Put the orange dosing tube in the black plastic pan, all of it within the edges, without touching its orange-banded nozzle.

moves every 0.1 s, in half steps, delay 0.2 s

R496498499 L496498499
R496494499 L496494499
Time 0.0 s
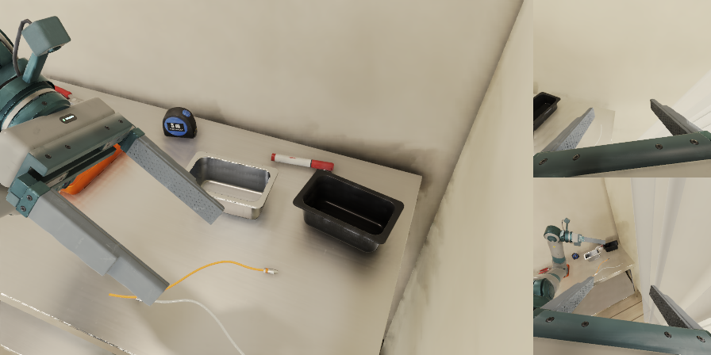C545 R432554212548562563558531425128e395541090 L481586313575552459477462410128e398621374

R496486499e500490500 L497486500e500488500
R497474497e500478500 L498472499e500474500
R497458497e501462498 L498458499e498460499
R497446497e500450500 L496444499e500446500
R496434499e502440501 L496432499e506436502
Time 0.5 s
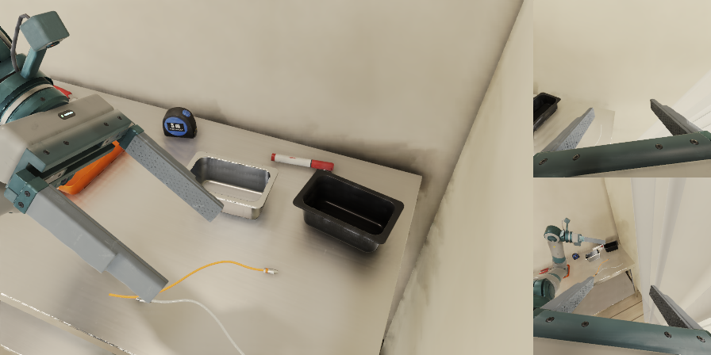C545 R432552212548562563558531425128e395539090 L481584313575552459477462410128e399620374

R497430500e500436503 L496428499e507432504
R497434500e502440501 L498432499e506434502
R498436499e500442500 L498436499e503438503
R497442497e500446500 L497442497e500444500
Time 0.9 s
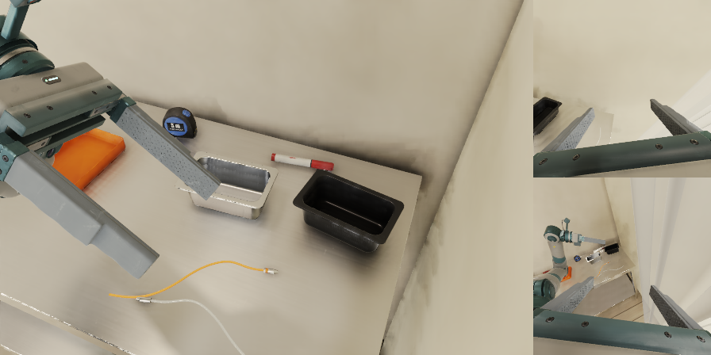C545 R432542212548562563558531425128e395530090 L481575313575552459477462410128e399610374

R497442497e500446500 L496442499e500444500
R496444499e500448500 L496442499e500444500
R496444499e500448500 L496442499e502444501
R496448499e500450500 L496446499e500448500
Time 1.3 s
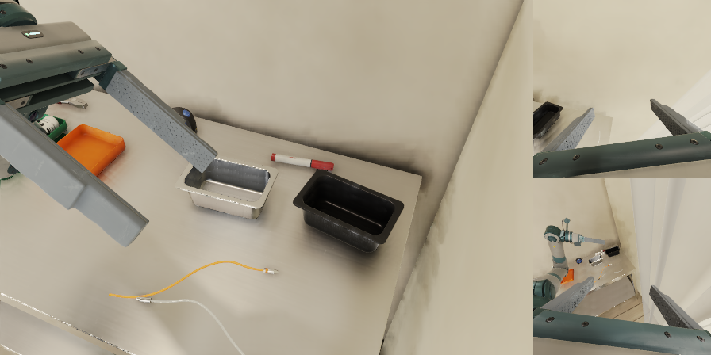C545 R432532212548562563558531425128e395520090 L481565313575552459477462410128e399600375

R496448499e500450500 L497446497e500448500
R496446499e501450498 L498444499e500446500
R496444499e503448500 L498444499e500446500
R497444497e503448500 L497442500e500446500
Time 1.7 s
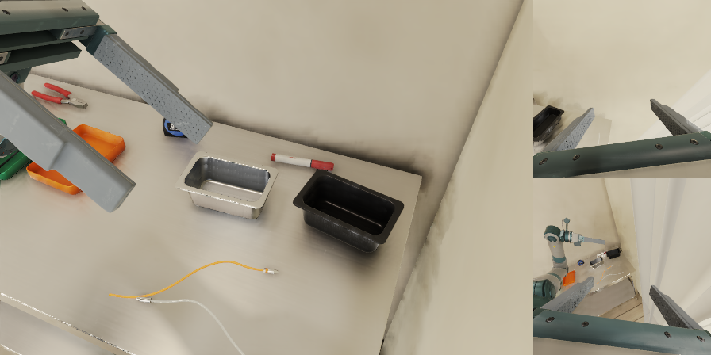C545 R432524212548562563558531425128e395511090 L481556313575552459477462410128e399591375

R497444497e500448500 L496442499e500446500
R496448499e501450498 L496446499e498448499
R496456499e501454498 L496456499e493456496
R496470499e501468498 L496470499e493470496
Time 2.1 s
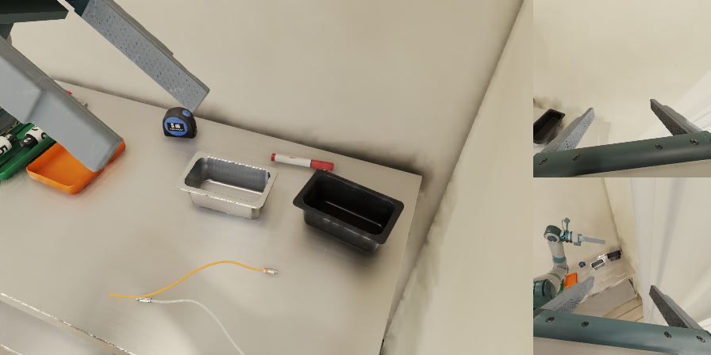C545 R432515212548562563558531425128e395502090 L481547313575552459477462410128e399582375

hold
hold
hold
L499504504502498501490
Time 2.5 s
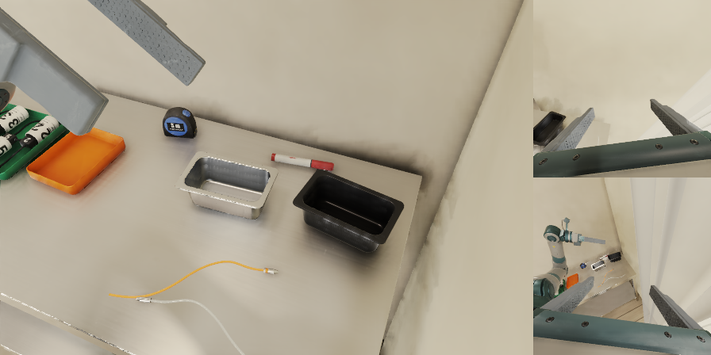C545 R432509212548562562558531425128e395496090 L481541313575552459477462410128e398577374

L498514511503496503460
L499534526503492505469
L500554540505488510460
L504578556505482515460
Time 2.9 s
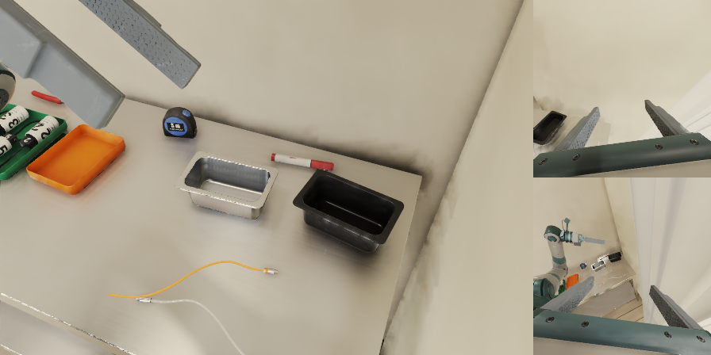C545 R432509212548562563558531425128e395496090 L481542314575553460478463410089e398577374

L504596566507478516471
L500610571509474521500e441538483
L494618571510474519500e436534479
L490622567510472522500e435530484
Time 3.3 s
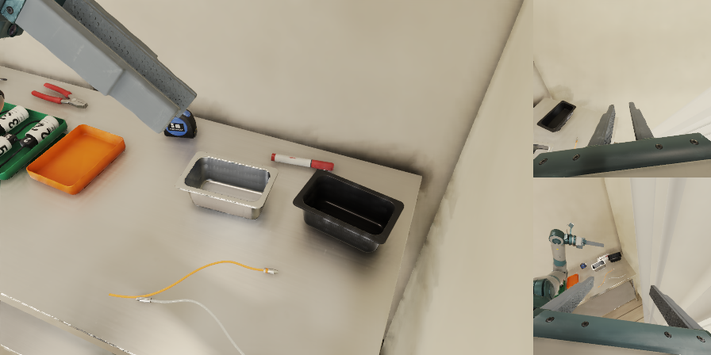C545 R432509212548562563558531425128e395496090 L482554322574559468489464407028e392582372

L482624564510472522500
L476624556512470523500
L468626549512470523500
L464626543512470523500
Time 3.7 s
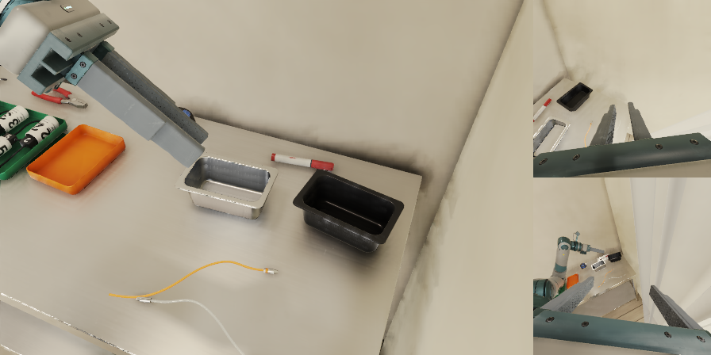C545 R432509212548562563558531425128e395496090 L482574333570569482507469405028e381589369

L456628539512472523500
L453628533512472523500
L448628530512472523500
L445626524512470523500
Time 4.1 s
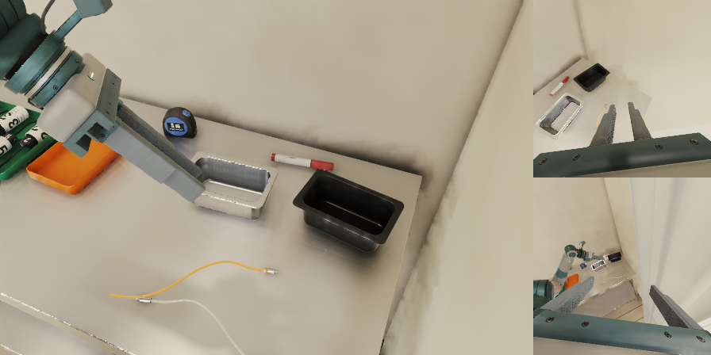C545 R432509212548562563558531425128e395496090 L477595341562579498526477406028e371594364

L443624520510472522500e458524466
L443622517510472522500e461524466
L447618515509476521500
L456614515508478518500
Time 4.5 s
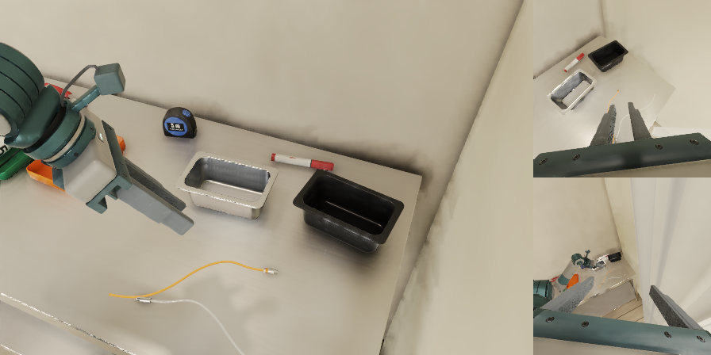C545 R432509212548562563558531425128e395496090 L469617346550586512544487411028e363599358

L466610515507482514500
L477606515505486510500
L488598514503490508500
L495584512
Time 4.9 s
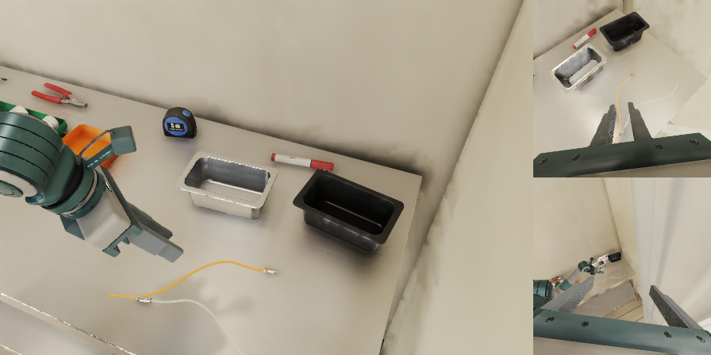C545 R432509212548562563558531425128e396496090 L461637349539590522556497417028e357603352

L501568508
L500550506
L502532504
hold
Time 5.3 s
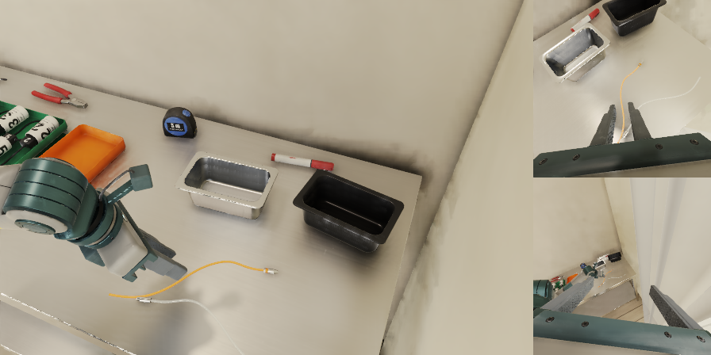C545 R432509212548562563558531425128e396496090 L460652351534591525559500420028e355607348

hold
hold
hold
hold
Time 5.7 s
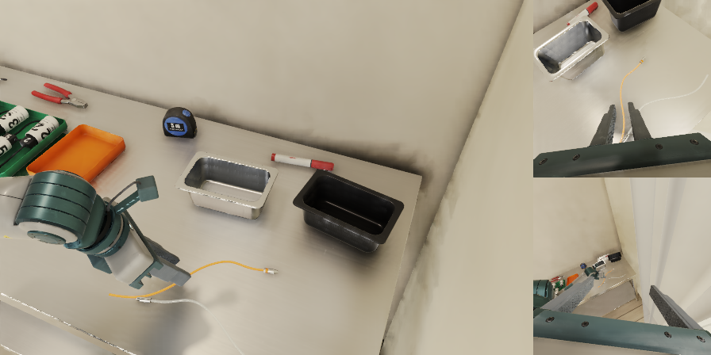C545 R432509212548562563558531425128e396496090 L461656352534591525559500420028e355608346

hold
L496496499
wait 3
L498498499500500500494
L498502499
L498506499
L496510499
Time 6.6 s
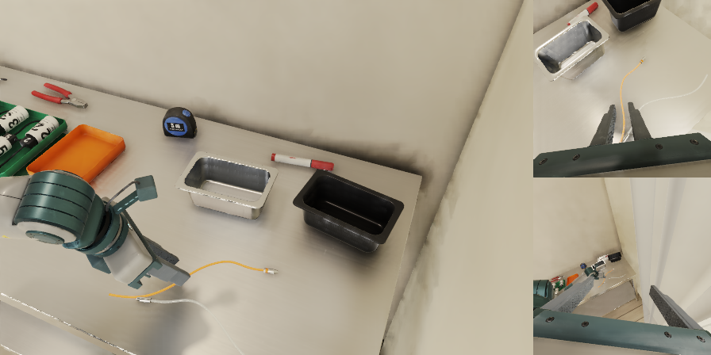C545 R432509212548562563558531425128e396496090 L461656351534591525559500420024e354608346

L496512499500498500500
L496514499
L498514499
L498512499
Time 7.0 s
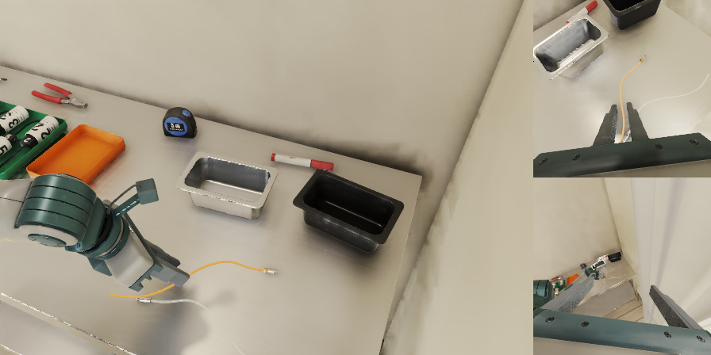C545 R432509212548562563558531425128e396496090 L460658351534591525560500420022e354608346

L498512499
L498510499
L498508499
L498506499
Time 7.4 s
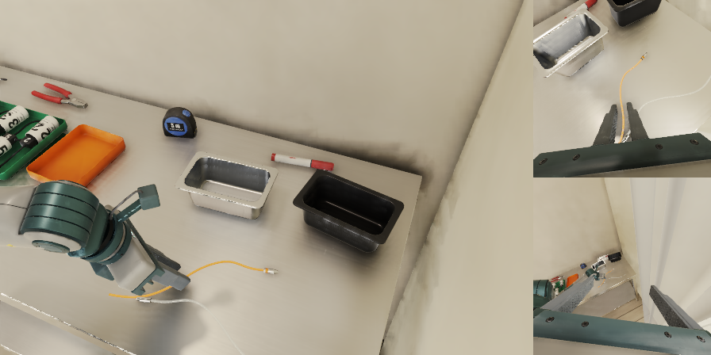C545 R432509212548562563558531425128e396496090 L460660351534591525560500420022e354609345

L497506500
L497508500
L497508500
L497508500
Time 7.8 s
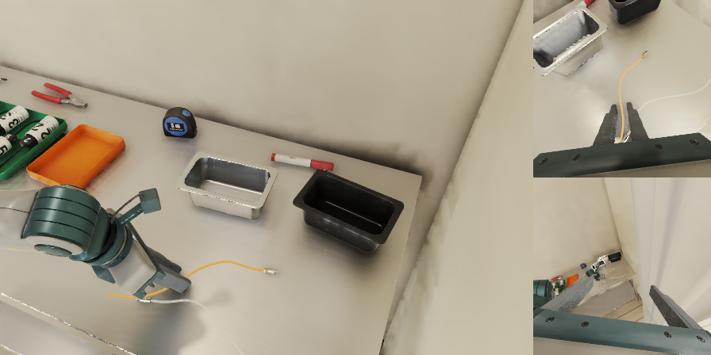C545 R432509212548562563558531425128e396496090 L461662351534591525560500420022e354609344

L497498500
hold
hold
hold
